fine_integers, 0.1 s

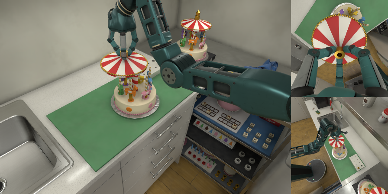R 644 8 303, 0 0 -100, -93 -36 0, 22, tips 0 -19 152, 17 10 152, -17 10 152. Base. Camera 139 409 654, 52 -54 -66, -71 -71 2
64435,827,30324,-25870,17796,77,2202,0,-1895,15197,1698,981,15231,-1678,969,15222,0,0,0

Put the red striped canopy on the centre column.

65256,-3929,30814,-25129,18953,15,734,0,-1132,14895,604,384,14730,-599,381,14729,1,0,-1
